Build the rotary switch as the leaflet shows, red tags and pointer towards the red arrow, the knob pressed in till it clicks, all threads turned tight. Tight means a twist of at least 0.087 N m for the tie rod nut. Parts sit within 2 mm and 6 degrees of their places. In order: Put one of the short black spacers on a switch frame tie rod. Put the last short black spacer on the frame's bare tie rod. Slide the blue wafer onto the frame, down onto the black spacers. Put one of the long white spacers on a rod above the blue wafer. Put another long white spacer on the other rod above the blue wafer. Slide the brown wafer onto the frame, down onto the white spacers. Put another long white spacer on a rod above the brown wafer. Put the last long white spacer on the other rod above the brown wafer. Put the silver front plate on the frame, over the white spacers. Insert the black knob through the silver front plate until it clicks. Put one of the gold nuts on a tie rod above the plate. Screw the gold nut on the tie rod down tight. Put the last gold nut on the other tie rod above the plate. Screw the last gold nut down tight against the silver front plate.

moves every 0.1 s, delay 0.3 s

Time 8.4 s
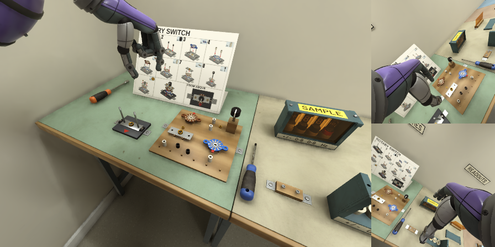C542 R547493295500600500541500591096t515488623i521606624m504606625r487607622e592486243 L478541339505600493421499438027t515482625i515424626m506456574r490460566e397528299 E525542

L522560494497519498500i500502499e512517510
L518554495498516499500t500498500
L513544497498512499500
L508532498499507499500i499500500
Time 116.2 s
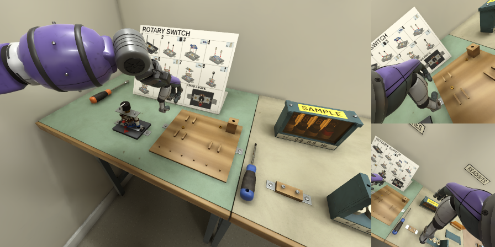C542 R547493295500600500541500591096t515488623i521606624m504606625r487607622e592486243 L491578357501600498455499411017t517476607i517432608m507456574r490460566e409529309 E525542

L552521499501478500500t500499500e569510511
L541522499501483501500t501497500r500500501
L523518499501490500500t500495500
L509516499500496500500t500499499i500503499
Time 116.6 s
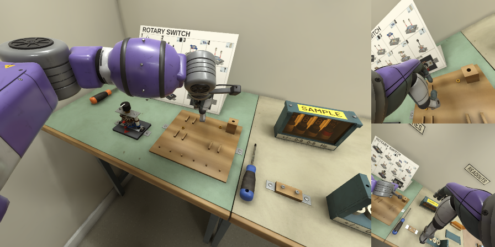C542 R547494295500600500541500591096t515488623i521606624m504606625r487607622e593486243 L514586357500600499488499401013t517474606i517434608m507456574r490460566e440531322 E525542

L501509500t500496498i501506497m500500498r500500497
Lt500500499i500501500m500500501r500500499
Lt501499501i500498501
Lr500500502
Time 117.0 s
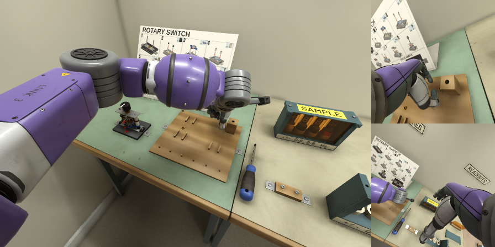C542 R547494295500600500541500591096t515488623i521606624m504606625r487607622e593486243 L528595357500600500509500400010t517471606i518436608m507456574r490460566e456536323 E525542

L500500500t500500501r500500501
L502503501
L505506501500499500500
L504509500
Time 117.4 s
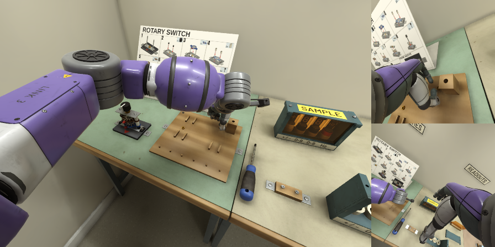C542 R547494295500600500541500591096t515488623i521606624m504606625r487607622e593486243 L528596357500600500509500400009t518470607i518436608m507456575r490460565e456536323 E525542

L502509499
L500509500
L500507500
L499506500
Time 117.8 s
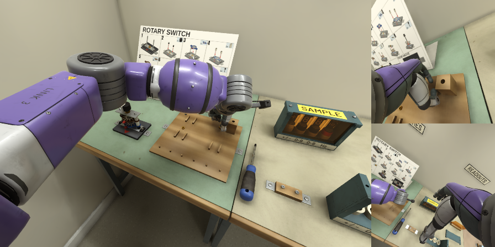C542 R547494295500600500541500591096t515488623i521606624m504606625r487607622e593486243 L530597357500600500510500400009t517470607i518436608m507456575r490460566e458538323 E525542

L500505500
L500503500
hold
hold
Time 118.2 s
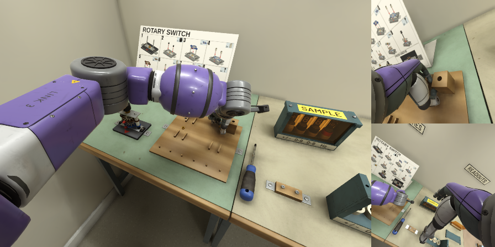C542 R547494295500600500541500591096t515488623i521606624m504606625r487607622e593486243 L530601357500600500510500400009t517470607i518436608m507456575r490460566e458539323 E525542

L500500500i499499501
L500498500
hold
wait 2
Lt500495500i501506500
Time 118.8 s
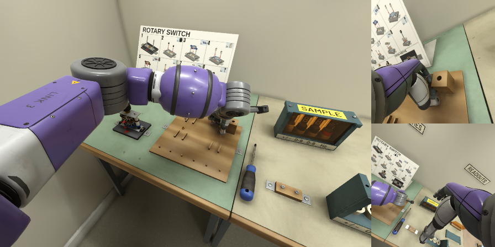C542 R547494295500600500541500591096t515488623i521606624m504606625r487607622e593486243 L530601357500600500510500400009t517470606i518436608m507456575r490460566e458539323 E525542

hold
hold
Li500506499
Lt500499500i500506500
Lt500499500i501505500
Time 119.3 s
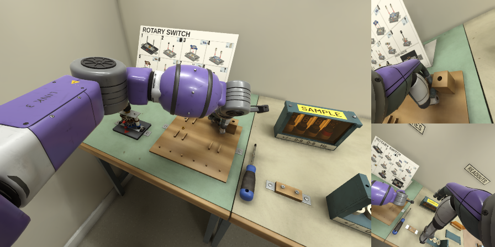C542 R547494295500600500541500591096t515488623i521606624m504606625r487607622e593486243 L530601357500600500510500400004t517467606i518439609m507456575r490460566e458539323 E525542

Lt500502500i500501500
Lt501499499i501502498m500500498r500500499
Lt501497498i501503497m500500497r500500497
hold
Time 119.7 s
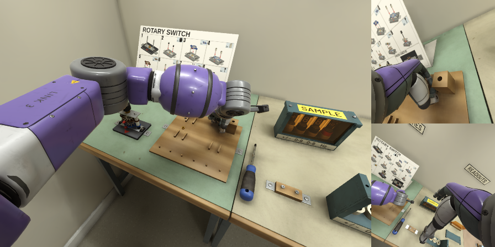C542 R547494295500600500541500591096t515488623i521606624m504606625r487607622e593486243 L530601357500600500510500400000t517466607i519445609m507456575r490460566e458539323 E525542

L500498500t500496498i500504498m500500497r500500497
L500495500m500500497r500500497
L500489500m500500497
L500484500m500500497r500500497e497489501
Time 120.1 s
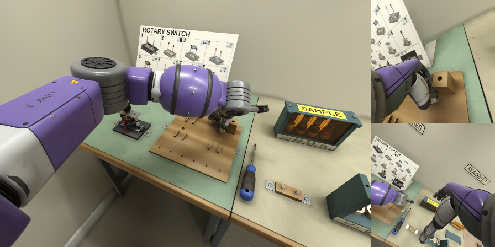C542 R547494295500600500541500591096t515488623i521606624m504606625r487607622e593486243 L530601357500600500510500400000t518466606i519445608m507456572r490460563e458539323 E525542

L500476500e497485501
L500467500m500500497r500499498e498482501
L500463500e497481500
L500461500e499482500
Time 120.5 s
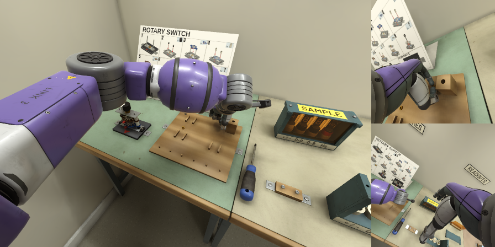C542 R547494295500600500541500591096t515488623i521606624m504606625r487607622e593486243 L530595357500600500510500400000t518466606i519445608m507456568r490460560e457537323 E525542

L496461501500501500500m500500498r500499499e495481500
L487465500500502500500e484481499
L469472502500503500500
L450485504500506500500
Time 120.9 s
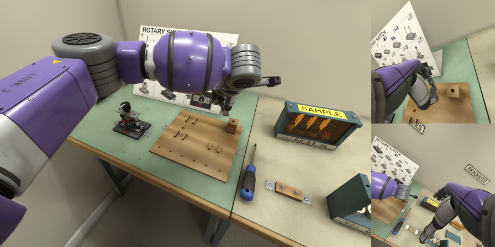C542 R547494295500600500541500591096t515488623i521606624m504606625r487607622e593486243 L530580357500600500510500400000t518466606i519445608m507456566r490459559e457529323 E525542

L436498505500507500500
L430499505500508500500
L429500504499508500500e430503476
L428500504499508501500e431504468
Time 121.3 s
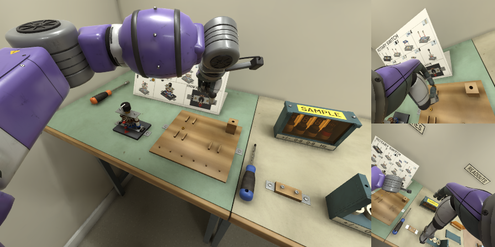C542 R547494295500600500541500591096t515488623i521606624m504606625r487607622e593486243 L514571358500600500503500400000t518466606i519445608m507456564r490458558e443524322 E525542

L429500505500508500500e437506463
L429500505500508500500
L429501505500508500500
L428500505499508500500
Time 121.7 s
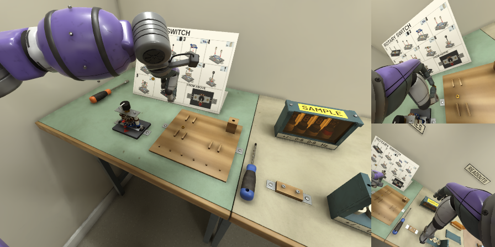C542 R547493295500600500541500591096t515488623i521606624m504606625r487607622e592486243 L485570359500600500492500400000t518466606i519445608m507456564r490458558e414526312 E525542

L435502504499507501500
L445505504500506501500
L459511503500505501500
L478518502
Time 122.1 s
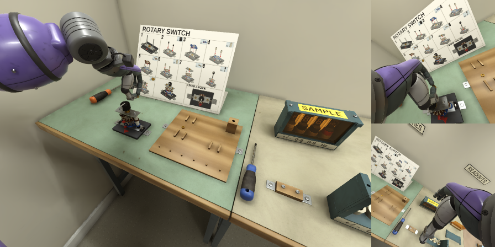C542 R547493295500600500541500591096t515488623i521606624m504606625r487607622e593486243 L456570361501600500480500402000t518466606i519445608m507456564r490458558e392529293 E525542

L492522501
L499519500500500500500
L500513499
L500505500
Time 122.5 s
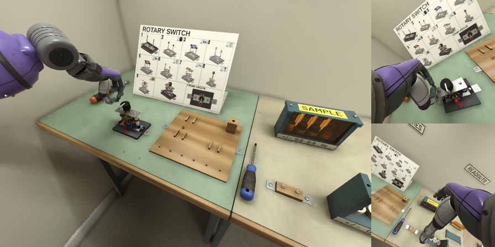C542 R547493295500600500541500591096t515488623i521606624m504606625r487607622e593486243 L442576362500600500474500403000t518466606i519445608m507456564r490458558e385531283 E525542

hold
hold
hold
hold
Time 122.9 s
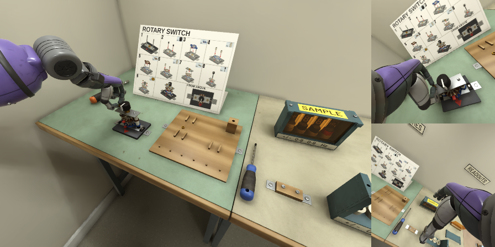C542 R547493295500600500541500591096t515488623i521606624m504606625r487607622e593486243 L441580362500600500475500403000t518466606i519445608m507456564r490458558e385532282 E525542

hold
L501501500501500500500
L501502499
L500503499
L500503500
L500504500
L500504500
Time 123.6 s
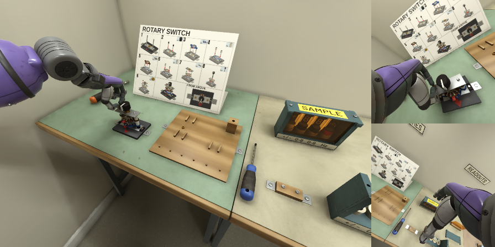C542 R547493295500600500541500591096t515488623i521606624m504606625r487607622e592486243 L442581362500600500474500403000t518466606i519445608m507456564r490458558e385532282 E525542

hold
L500500500
hold
hold
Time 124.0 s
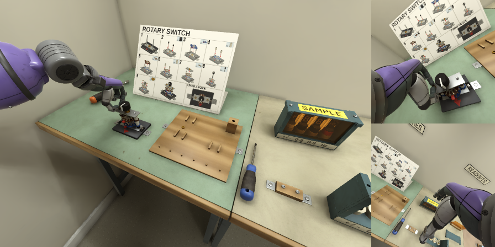C542 R547493295500600500541500591096t515488623i521606624m504606625r487607622e592486243 L442582362500600500475500403000t518466606i519445608m507456564r490458558e385532282 E525542

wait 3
Li501504498
Lt500499499i500502499
Lt500501500i500499500
hold
Lt500503500i500497500
Lt500505501i499492500m500500503r500501502
Lt500504500m500500506r500501505
Lt500501500r500501506
L500500500500501500500m499500506r500501505
L498501501501505499500m499500504r500501503
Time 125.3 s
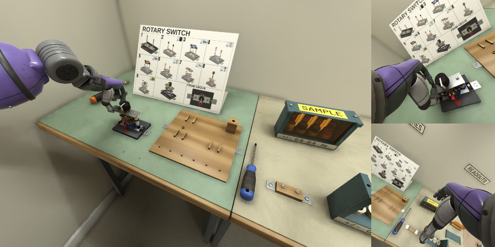C542 R547493295500600500541500591096t515488623i521606624m504606625r487607622e592486243 L442582362500600500475500403006t518469607i518440608m507456566r490459559e385532282 E525542

L496503501503510499500m500500503r500500502
L495504501503512499500m500500502
L496504500503511499500
L497502501502507499500
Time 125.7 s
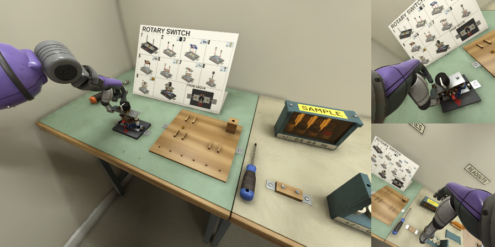C542 R547493295500600500541500591096t515488623i521606624m504606625r487607622e592486243 L441582362501600502470502405008t517470606i518436608m506456573r490460565e384532281 E525542

hold
L500500500
hold
hold
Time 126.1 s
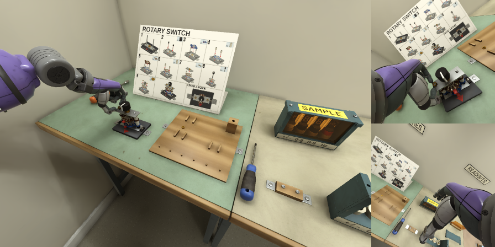C542 R547493295500600500541500591096t515488623i521606624m504606625r487607622e593486243 L440583362502600505458505409008t517470606i518436608m506456574r490460566e383532279 E525542

hold
L498500496
L497500491
L500500489
L505500491
L510500493499500500500
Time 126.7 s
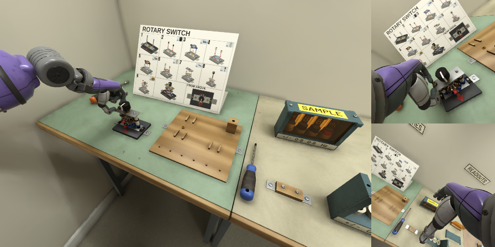C542 R547493295500600500541500591096t515488623i521606624m504606625r487607622e592486243 L440583362502600505458505409008t517470606i518436608m506456574r490460566e383532278 E525542

L512501496
L511501506i501505498
L509500515i501505498
L503500517i500501499
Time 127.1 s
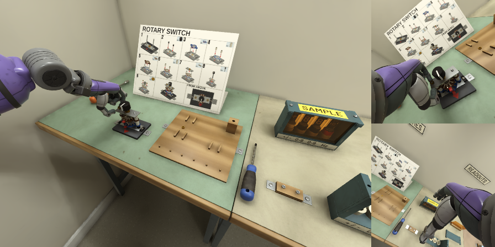C542 R547493295500600500541500591096t515488623i521606624m504606625r487607622e593486242 L441583358502600505458505409010t517470606i517432609m506456574r490460566e382532276 E525542

L495500513
L490500507
L487501504
L486501496t495497499
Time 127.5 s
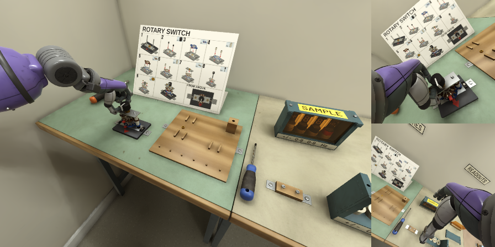C542 R547493295500600500541500591096t515488623i521606624m504606625r487607622e592486242 L444583362502600504458505409008t518470606i518438607m506456574r490460566e384532281 E525542

L489501487t495497499i500500501
L498500484t497498499
L505499487t499500500
L509500493t501501500
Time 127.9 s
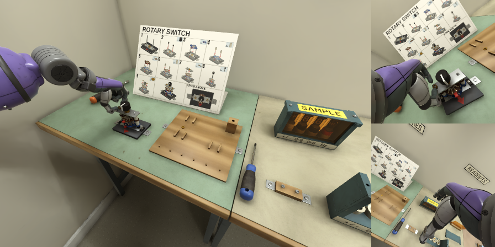C542 R547493295500600500541500591096t515488623i521606624m504606625r487607622e593486243 L440583363502600505458505409008t518470607i518437607m506456574r490460566e383532280 E525542

L512501496i501504498
L512501505i501505497
L510501515i501504497
L502500517i500501499
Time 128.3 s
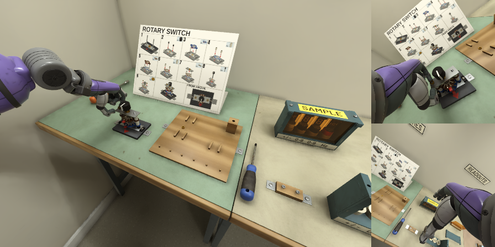C542 R547493295500600500541500591096t515488623i521606624m504606625r487607622e593486242 L441583358502600505458505409009t516469606i517432610m506456574r490460566e382532276 E525542

L495500512i500500501
L490500507t500499500
L488500504
L486501496t496497499
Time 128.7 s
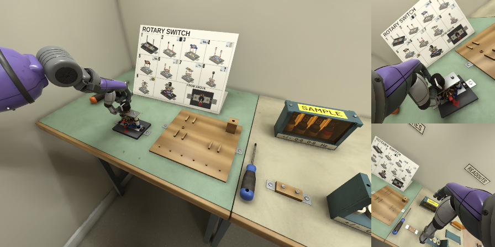C542 R547493295500600500541500591096t515488623i521606624m504606625r487607622e592486243 L444583362502600504458505409009t518471606i518437607m506456574r490460566e384532282 E525542

L489501487t495497499
L497500484
L505499488t499500500
L510500493t501501500
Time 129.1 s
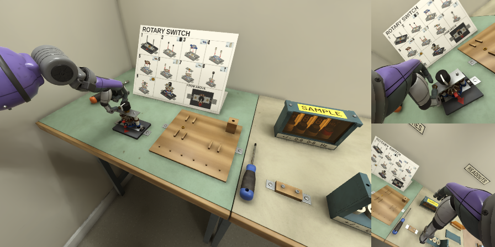C542 R547493295500600500541500591096t515488623i521606624m504606625r487607622e593486243 L440583363502600504458505409008t518470607i518437608m506456574r490460566e383532280 E525542

L512501496
L512501505i501505497
L509500515i501504498
L503500517i500501499
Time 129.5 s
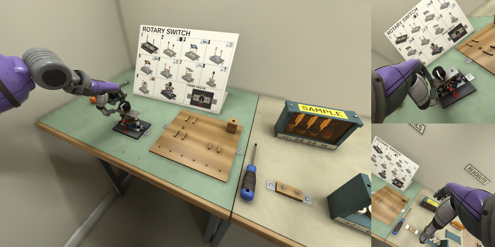C542 R547493295500600500541500591096t515488623i521606624m504606625r487607622e593486242 L441583358502600505458505409009t516469606i517432610m506456574r490460566e382531276 E525542

L496500513
L490500507
L488501504i499499501
L486501496t496497499
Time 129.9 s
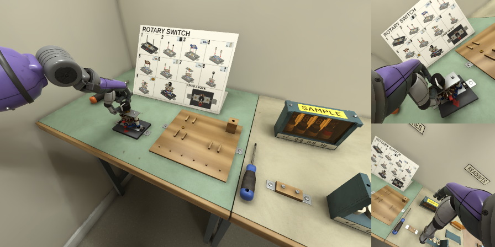C542 R547493295500600500541500591096t515488623i521606624m504606625r487607622e592486243 L444583362502600504458505409008t518471606i518437607m506456574r490460566e384532281 E525542

L490501487t496497499
L497500484
L505499487
L510500493t501501500
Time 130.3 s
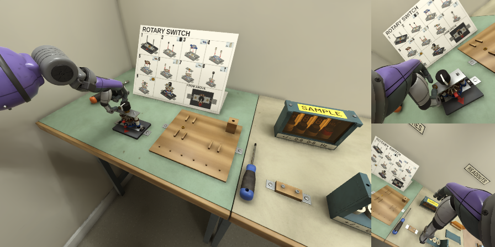C542 R547493295500600500541500591096t515488623i521606624m504606625r487607622e593486243 L440583363502600504458505409009t518470606i518436608m506456574r490460566e383532280 E525542

L512501497i501504498
L511501506i501506497
L509500515i501505498
L503500517i500501500
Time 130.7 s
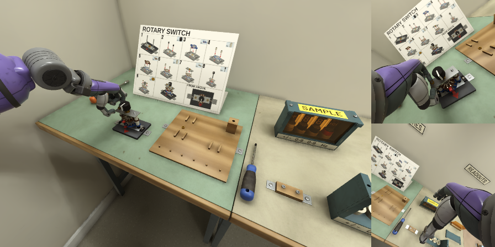C542 R547493295500600500541500591096t515488623i521606624m504606625r487607622e593486242 L441583358502600505458505409009t516469606i517432609m506456574r490460566e382531276 E525542

L495500512
L490500507
L488501504
L487501496t495497499
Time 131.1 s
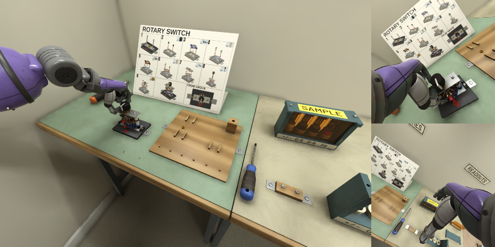C542 R547493295500600500541500591096t515488623i521606624m504606625r487607622e592486243 L444583363502600504458505409008t518471606i518438607m506456574r490460566e384532282 E525542

Re500500500 L489501487t495497499e492501483
L497500484
L505499487
L509500493t501501500
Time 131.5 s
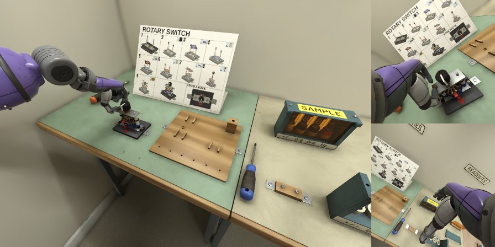C542 R547493295500600500541500591096t515488623i521606624m504606625r487607622e593486243 L440583363502600504458505409008t518470606i518437608m506456574r490460566e383532280 E525542

L511501496
L509501501i501505498
L506501507i501504498
L503501507i500502499
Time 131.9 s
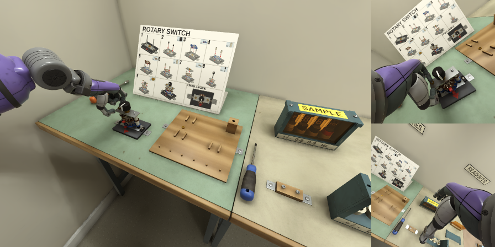C542 R547493295500600500541500591096t515488623i521606624m504606625r487607622e593486242 L441583358502600505458505409009t516469606i517432609m506456574r490460566e382532276 E525542

L502500503i500500501
Li500499501
hold
L500500501
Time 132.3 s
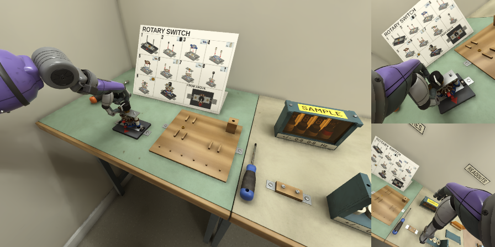C542 R547493295500600500541500591096t515488623i521606624m504606625r487607622e593486243 L444584360502600504458505409008t517470606i518437607m506456574r490460566e383532279 E525542

L502500505
L503500508
L499500510
L494500509
